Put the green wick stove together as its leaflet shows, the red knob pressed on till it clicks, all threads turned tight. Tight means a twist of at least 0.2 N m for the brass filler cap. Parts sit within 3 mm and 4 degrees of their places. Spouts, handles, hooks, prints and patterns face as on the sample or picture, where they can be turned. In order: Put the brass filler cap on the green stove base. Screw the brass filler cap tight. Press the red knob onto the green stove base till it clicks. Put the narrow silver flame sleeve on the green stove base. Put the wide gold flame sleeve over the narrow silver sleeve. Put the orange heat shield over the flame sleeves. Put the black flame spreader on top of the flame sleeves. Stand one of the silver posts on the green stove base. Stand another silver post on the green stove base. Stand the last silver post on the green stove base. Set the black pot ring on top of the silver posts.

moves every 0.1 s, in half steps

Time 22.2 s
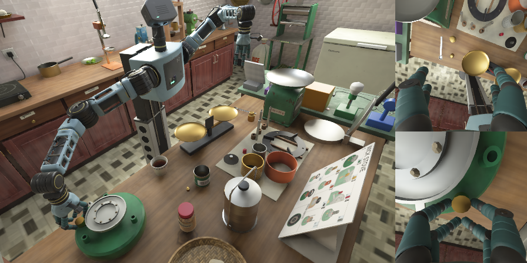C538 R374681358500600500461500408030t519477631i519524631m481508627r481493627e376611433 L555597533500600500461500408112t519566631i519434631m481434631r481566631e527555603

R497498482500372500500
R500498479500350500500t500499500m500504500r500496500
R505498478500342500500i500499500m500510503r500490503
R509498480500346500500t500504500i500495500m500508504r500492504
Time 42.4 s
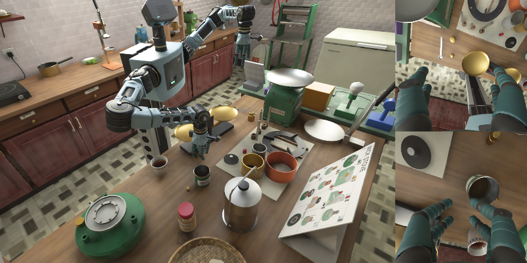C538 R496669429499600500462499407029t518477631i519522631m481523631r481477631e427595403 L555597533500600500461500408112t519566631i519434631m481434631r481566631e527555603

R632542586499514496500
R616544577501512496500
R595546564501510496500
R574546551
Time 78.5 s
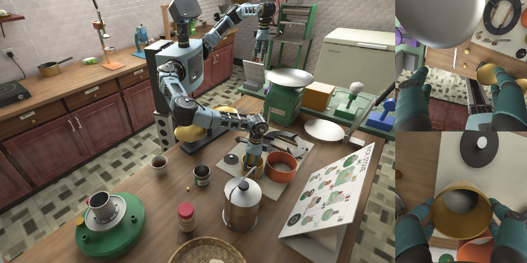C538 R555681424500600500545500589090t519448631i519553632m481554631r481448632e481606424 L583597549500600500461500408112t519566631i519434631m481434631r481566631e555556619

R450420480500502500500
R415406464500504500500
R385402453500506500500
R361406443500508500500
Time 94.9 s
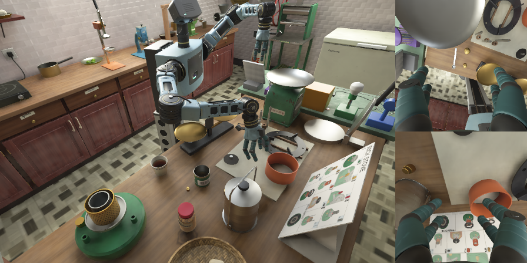C538 R558660418524594475573500569070t519459631i519545631m481539631r481458631e469600420 L583597549500600500461500408112t519566631i519434631m481434631r481566631e555556619

Rt500505500i500495500m500495500r500505500 L499500502
Rt500505500i500495500m500495500r500505500
Rt500505500i500495500m500495500r500505500
Rt500505500i500495500m500495500r500505500
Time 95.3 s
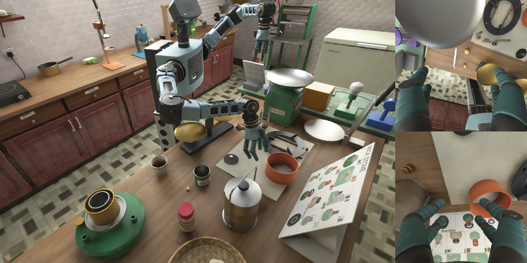C538 R558660418523594475573500569060t519464631i519540631m481534631r481463631e469600420 L583597549500600500461500408112t519566631i519434631m481434631r481566631e555556619

Rt500505500i500495500m500495500r500505500
Rt500505500i500495500m500495500r500505500
Rt500505500i500495500m500495500r500505500
Rt500505500i500495500m500495500r500505500
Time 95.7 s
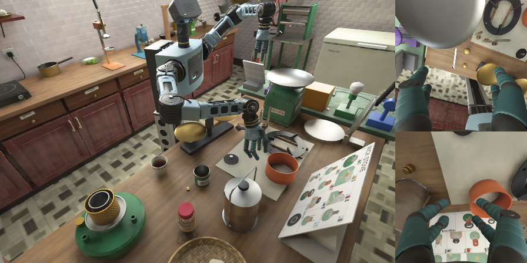C538 R558660418523594475573500569047t519471631i519534631m481528631r481469631e469600420 L583597549500600500461500408112t519566631i519434631m481434631r481566631e555556619

Rt500505500i500495500m500495500r500505500
Rt500505500i500495500m500495500r500505500
Rt500505500i500495500m500495500r500505500
Rt500505500i500495500m500495500r500505500
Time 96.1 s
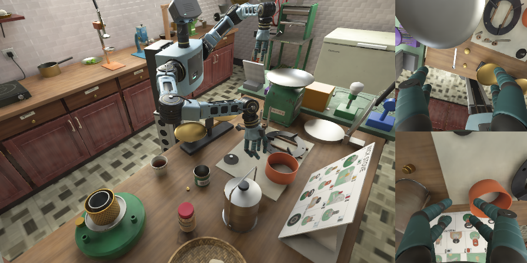C538 R558660418524594475573500569035t519477631i519529631m481522631r481474631e469600420 L583597549500600500461500408112t519566631i519434631m481434631r481566631e555556619

Rt500505500i500495500m500495500r500505500
Rt500505500i500495500m500495500r500505500
Rt500505500i500495500m500495500r500505500
Rt500505500i500494500m500495500r500505500
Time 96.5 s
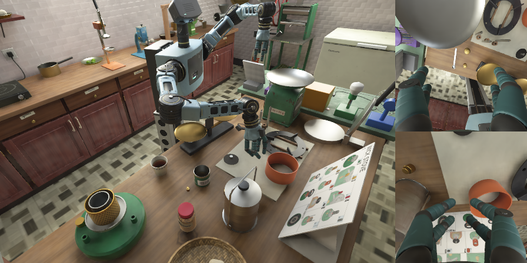C538 R558660418523594475573500569025t519483631i519524631m481517631r481479631e469600420 L583597549500600500461500408112t519566631i519434631m481434631r481566631e555556619

Rt500505500i500495500m500495500r500505500
Rt500505500i500494500m500495500r500505500
Rt500505500i500494500m500495500r500505500
Rt500505500i500495500m500495500r500505500
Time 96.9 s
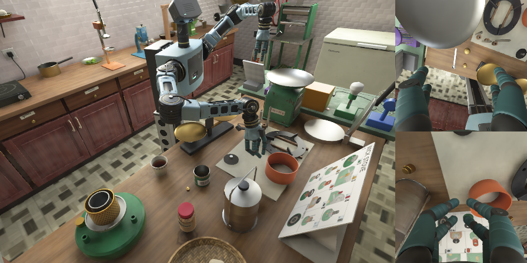C538 R558660418524594475573500569012t519489631i519517631m481512631r481485631e469600420 L583597549500600500461500408112t519566631i519434631m481434631r481566631e555556619

Rt500505500i500494500m500495500r500505500
Rt500505500i500494500m500495500r500505500
Rt500489500i500504500m500510500r500493500
Rt500476500i500518500m500521500r500482500
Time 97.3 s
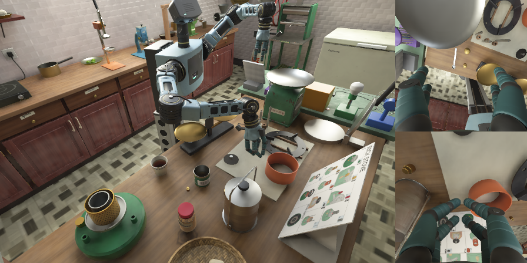C538 R558660418524594475573500569010t519488631i519514631m481512631r481486631e469600420 L583597549500600500461500408112t519566631i519434631m481434631r481566631e555556619

Rt500469500i500527500m500528500r500475500
Rt500465500i500536500m500534501r500467501
Rt500462499i500540499m500542499r500459499
Rt500461491i500542491m500544491r500456491
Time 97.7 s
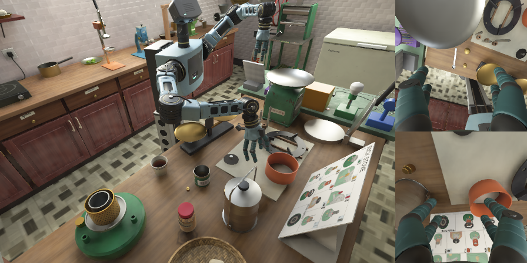C538 R558660418523594475573500569098t519442632i519556633m481554633r481446633e469600420 L583597549500600500461500408112t519566631i519434631m481434631r481566631e555556619

Rt500461484i500542483m500543484r500457484
Rt500471484i500532482m500533482r500467482
Rm500521486r500479486
Rt500493494
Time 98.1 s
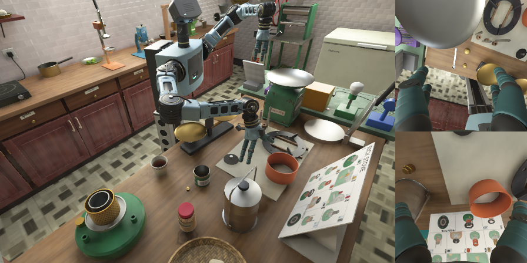C538 R558660418523594475573500569112t519407615i519592615m481592615r481408615e469600420 L583597549500600500461500408112t519566631i519434631m481434631r481566631e555556619

R499496502t500503502i500497502m500498501r500503502
R499492502i500496503m500496503r500504503
R502488501502502501500r500505503
R506492500504504506500t500503501i500496502m500496502r500504502
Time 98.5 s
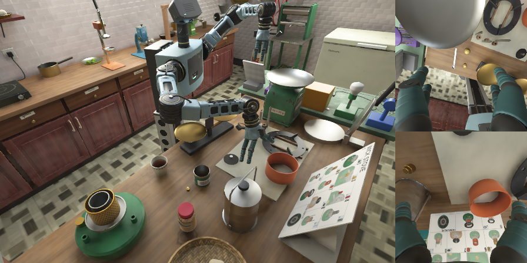C538 R558659418523594476573500568112t519411617i519589617m481589617r481412617e470600420 L583597549500600500461500408112t519566631i519434631m481434631r481566631e555556619

R511502497512506510500t500503501i500496502m500496502r500503502
R521516494516510516500t500499499i500499500m500499500
R526528491523514520500t500504503i500493505m500493505r500508505
R532540491527518521500t500501500i500499500m500499500r500501500
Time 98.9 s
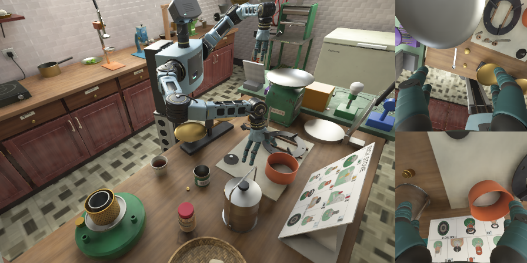C538 R561662417514598483577500564112t519414619i519584620m481584620r481417621e476601422 L583597549500600500461500408112t519566631i519434631m481434631r481566631e555556619

R532548491529518522500t500502501
R529552495527516519500i500502498
R525550495522514516500
R516544497515510511500i500502499m500502499
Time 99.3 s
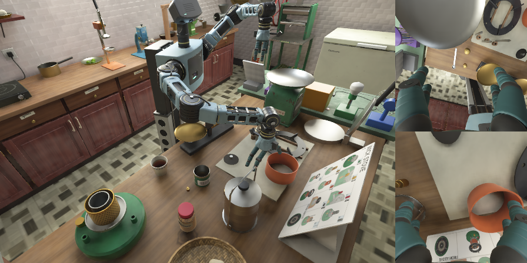C538 R565669416503600496582500558112t519415619i519583620m481583620r481416620e487604426 L583597549500600500461500408112t519566631i519434631m481434631r481566631e555556619

R509534499508506507500
R504522501
R500510500502502501500
R499502502
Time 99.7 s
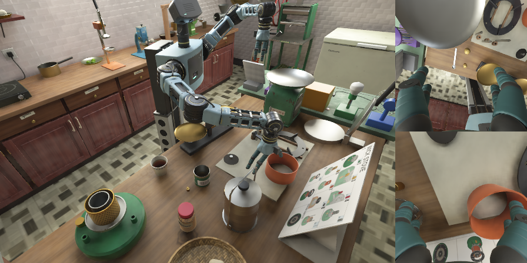C538 R567674416500600500583500556112t519415619i519585619m481585619r481416620e492606429 L583597549500600500461500408112t519566631i519434631m481434631r481566631e555556619

hold
hold
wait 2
B502497507
B507489523
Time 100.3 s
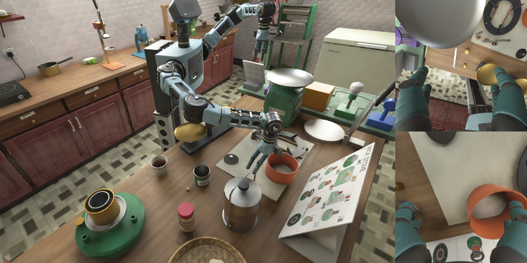C538 R567674416500600500583500556112t519415619i519585619m481585619r481416620e492606428 L583597549500600500461500408112t519566631i519434631m481434631r481566631e555556619

B513481540
B517477549
B516479545
B511485532
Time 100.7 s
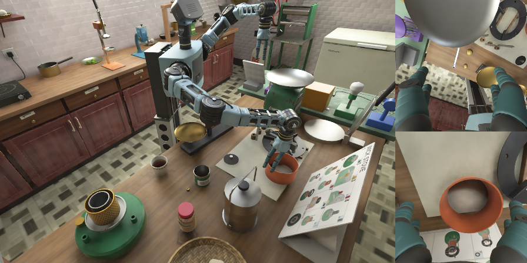C538 R586674420500600500575500566112t519415619i519586619m481585619r481416620e510607423 L585597553500600500473500404112t519566631i519434631m481434631r481566631e548556619

hold
hold
hold
R497498503
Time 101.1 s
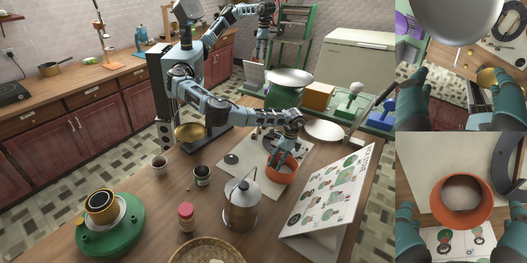C538 R589673421500600500574500568112t519415619i519586619m481585619r481416620e513606422 L584596555500600500475500403112t519566631i519434631m481434631r481566631e546556620

hold
hold
hold
hold
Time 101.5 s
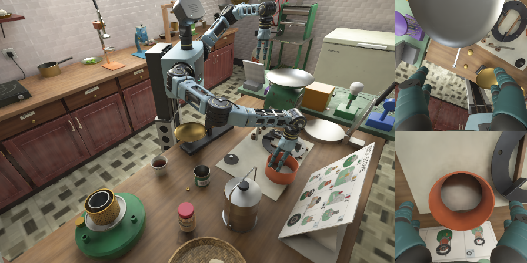C538 R590674421500600500574500568112t519415619i519586619m481585619r481416620e513607422 L585597554500600500475500403112t519566631i519434631m481434631r481566631e546556620

hold
hold
hold
hold
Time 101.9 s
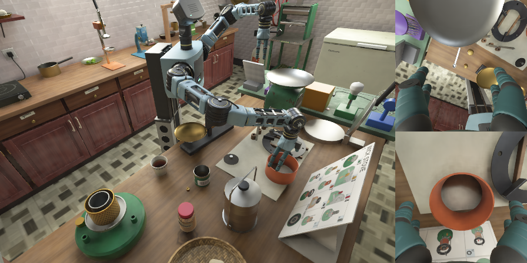C538 R589674421500600500574500568112t519415619i519586619m481585619r481416620e513607422 L585597555500600500475500403112t519566631i519434631m481434631r481566631e546556620

R499508502
R497516503
R499530504
R499540504
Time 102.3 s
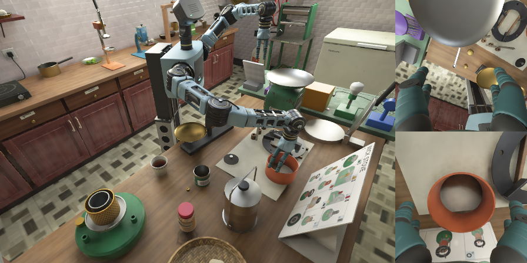C538 R589676421500600500574500568112t519415619i519586619m481585619r481416620e514607422 L585597555500600500475500403112t519566631i519434631m481434631r481566631e546556620

R499542502
R500536500t500505503i500495503m500495503r500505503
R497524501
R497512501t500505503i500495503m500495503r500505504
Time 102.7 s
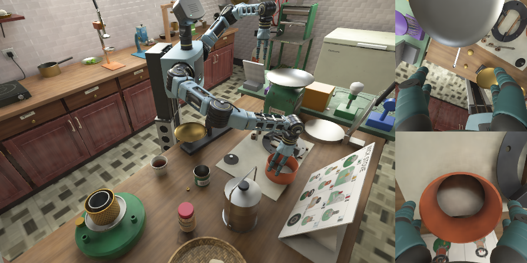C538 R590682421500600500574500568112t519419621i519582621m481582621r481419622e515610424 L585597555500600500475500403112t519566631i519434631m481434631r481566631e546556620

Rt500504503i500496503m500496503r500505504
R497502501t500505504i500496503m500496503r500505504
R497500501500498500500t500505504i500494504m500494504r500507504
Rt500506504i500493504m500496502r500504502
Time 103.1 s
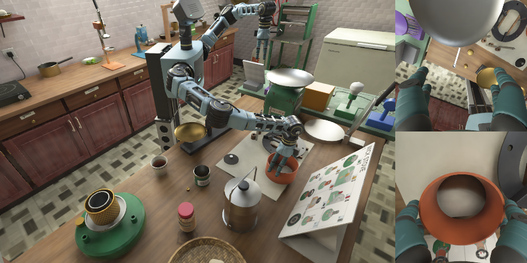C538 R590683421500600500574500568112t519423625i519579624m481579623r481423625e515610424 L585597555500600500475500403112t519566631i519434631m481434631r481566631e546556620

Rt500505502i500494503m500493503r500507503
Rt500510504i500486506m500485507r500516506
Rt500516505i500476508m500476509r500525508
Rt500516506i500474509m500474509r500526508
Rm500474509
hold
Rm500475509
R498498499
R496494499
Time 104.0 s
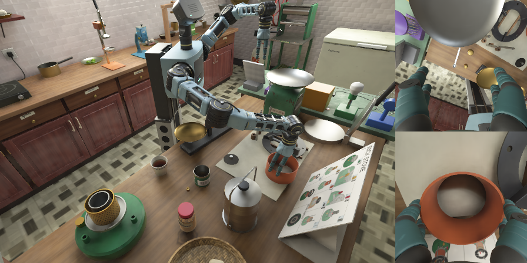C538 R590683421500600500573500568112t519427626i519576625m481577625r481427627e515610424 L585597555500600500475500403112t519566631i519434631m481434631r481566631e546556620

R497486501
R497478501
R497474501
R497472501
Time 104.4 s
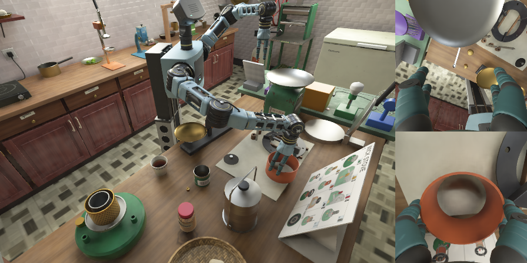C538 R590681421500600500573500568112t519427626i519576625m481577625r481427627e514610423 L585597555500600500475500403112t519566631i519434631m481434631r481566631e546556620

R497478501
hold
hold
hold
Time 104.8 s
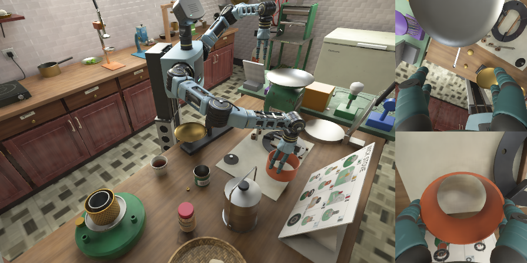C538 R590678421500600500573500568112t519427626i519576625m481577625r481427627e514609423 L585597555500600500475500403112t519566631i519434631m481434631r481566631e546556620

hold
R495486503
R491472501
R473448500t499514505m500474509
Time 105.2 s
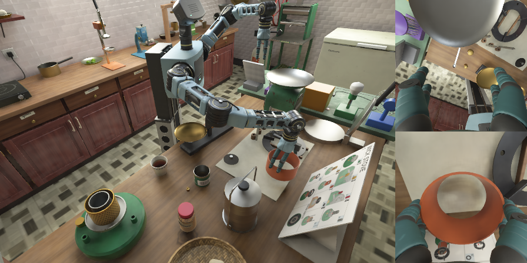C538 R589677421500600500573500568112t519427626i519576625m481577625r481427627e513608423 L585597555500600500475500403112t519566631i519434631m481434631r481566631e546556620

R449428494
R413414489e414458441
R379412484500502500500
R354416478
